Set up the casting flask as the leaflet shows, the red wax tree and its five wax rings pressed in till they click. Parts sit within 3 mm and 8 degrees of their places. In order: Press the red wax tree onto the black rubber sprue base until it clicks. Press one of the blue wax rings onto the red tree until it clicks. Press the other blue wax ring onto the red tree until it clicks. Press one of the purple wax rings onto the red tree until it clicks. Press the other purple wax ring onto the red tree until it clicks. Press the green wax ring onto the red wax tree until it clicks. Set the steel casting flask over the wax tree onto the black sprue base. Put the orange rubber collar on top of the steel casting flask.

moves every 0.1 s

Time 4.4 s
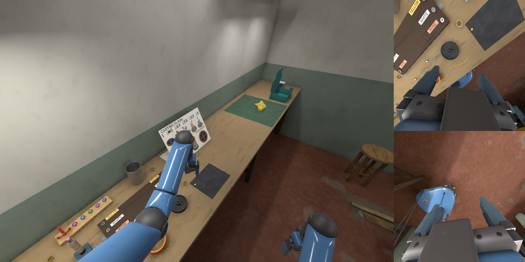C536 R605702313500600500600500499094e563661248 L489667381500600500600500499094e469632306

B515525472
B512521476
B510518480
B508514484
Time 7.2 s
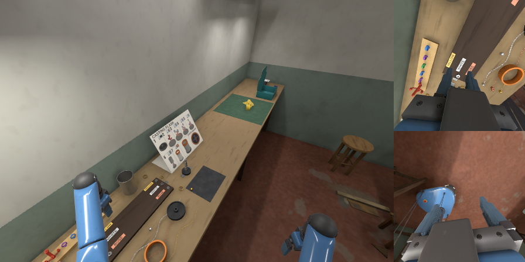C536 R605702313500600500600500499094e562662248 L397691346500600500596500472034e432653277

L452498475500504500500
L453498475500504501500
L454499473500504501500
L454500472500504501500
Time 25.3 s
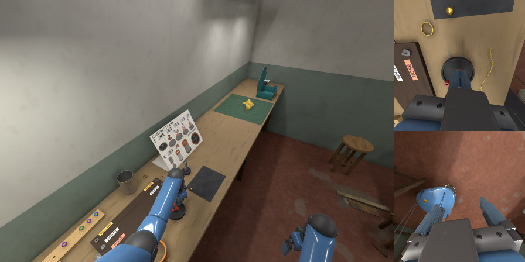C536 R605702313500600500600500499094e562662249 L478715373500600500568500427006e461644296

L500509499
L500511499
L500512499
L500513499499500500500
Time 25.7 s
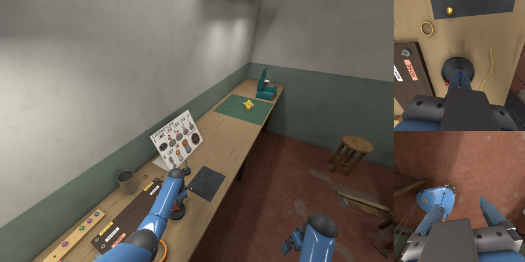C536 R605702314500600500600500499094e562662249 L478716374500600501568501427006e461643298

hold
hold
hold
hold
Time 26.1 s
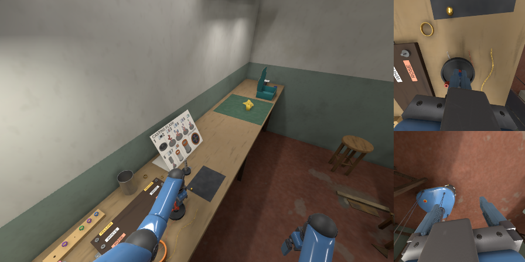C536 R604702314500600500600500499094e562662249 L478716374500600501568501427006e461643298

L500500501
L500499500499500500510
L500499500499500500507
hold
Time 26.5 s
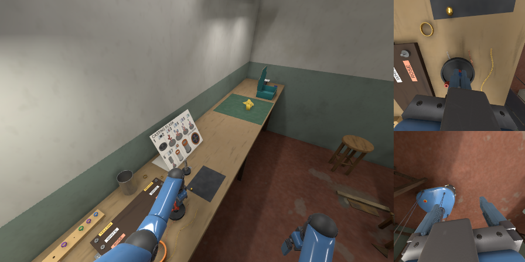C536 R605702313500600500600500499094e562661248 L478716373500600500568500427006e461643296

hold
hold
hold
L500498500
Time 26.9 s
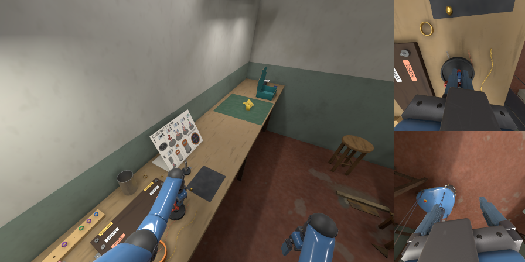C536 R605702313500600500600500499094e562662249 L478716373500600500568500427013e461643297

L500489500
L499480499
L497475499500499500500
L494474499500498500509
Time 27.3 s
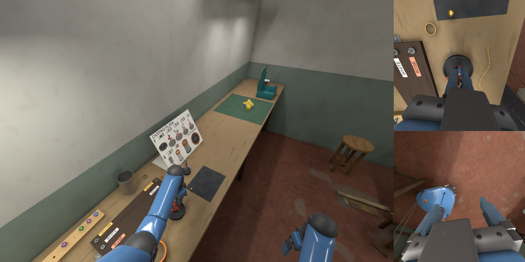C536 R605702313500600500600500499094e562662248 L477709373500600500568500427013e461644295

L486475498500497500500
L476479497500496500500
L463486496500496500500
L452492494500496501500
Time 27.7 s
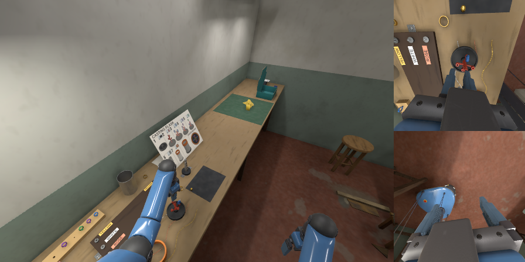C536 R604702313500600500600500499094e561662248 L467700372500600500572500431022e456647293

L447496493500496501500
L447500492499496500500
L446500492499496500500
L446500492500496500500
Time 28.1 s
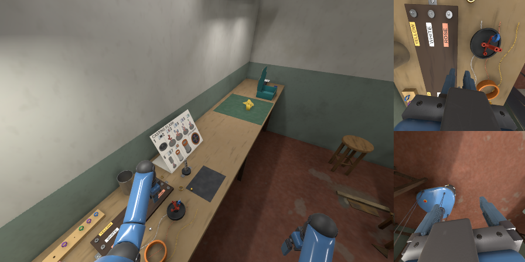C536 R605702313500600500600500499094e562662248 L444699368500600500576500435022e447649289

L447499492500496500500
L447499492500496501500
L447499493500496501500
L446500493500496500500
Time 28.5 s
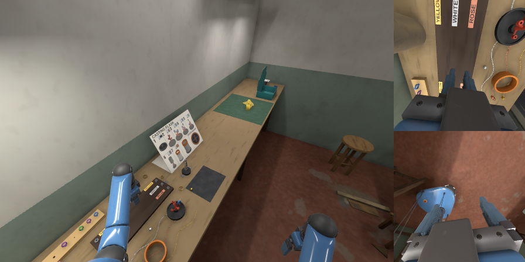C536 R605702313500600500600500499094e562662248 L420699365500600500580500440022e439649288

L447501493500497500500
L447503494500497501500
L447505495500497501500
L446506495500497501500
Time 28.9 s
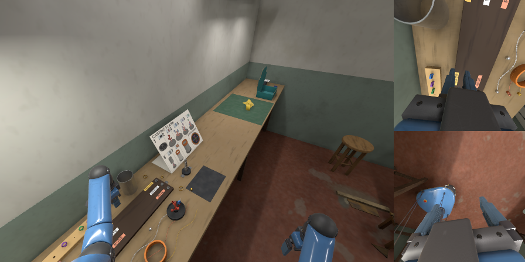C536 R605702313500600500600500499094e562662248 L400700362500600500583500444022e429646289

L447508496500496500500
L448511496500496500500
L454515497500496501500
L462519497500496501500
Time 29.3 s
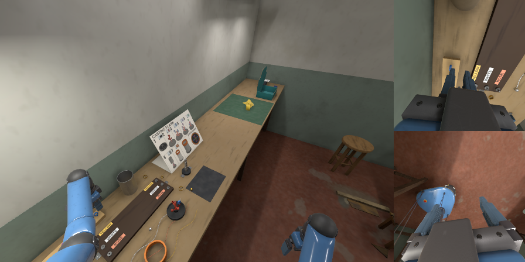C536 R605702313500600500600500499094e562662248 L374705360500600499586499449022e417639293

L477520498
L491517500501498501500
L499510501
hold
